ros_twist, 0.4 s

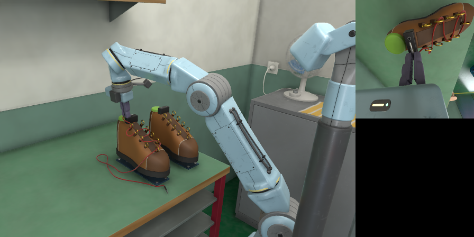R 597 129 205, 0 -16 -99, -100 -2 0, 5. Base. Camera -193 708 563, 64 -68 -36, -71 -70 5

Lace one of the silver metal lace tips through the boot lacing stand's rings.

twist: {linear: {x: 0.000, y: 0.000, z: 0.000}, angular: {x: 0.00, y: 0.00, z: 0.00}}
gripper: {position: 0.020}
cmd_vel: {linear: {x: 0.000, y: 0.000}, angular: {z: 0.000}}
